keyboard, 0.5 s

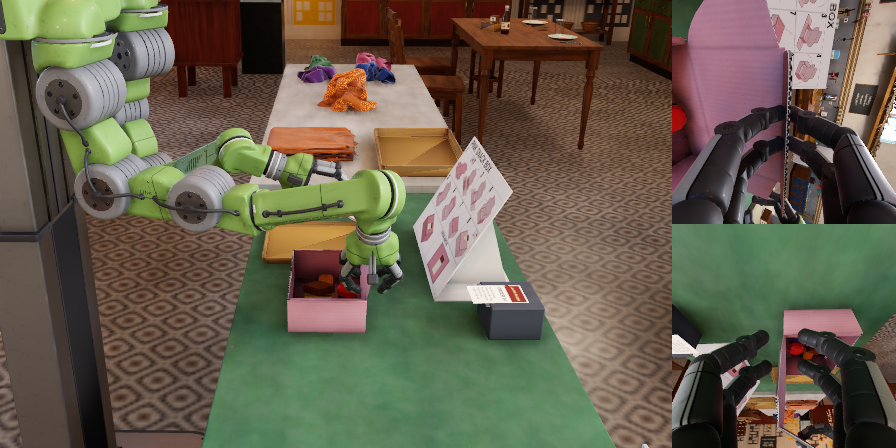R 67 628 1226, 0 87 50, -100 0 0, 28, tips 18 -22 146, 18 22 147, -18 22 146, -18 -21 146. L 29 547 1469, 93 38 1, 38 -93 1, 0, tips 18 8 147, 18 -5 146, -18 -5 145, -18 8 146. Base. Camera 797, 0 39 92, 100 -1 0

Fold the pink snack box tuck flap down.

L> a3 f11 l8 index 0 1 -1 middle 0 1 -1 ring 0 0 1
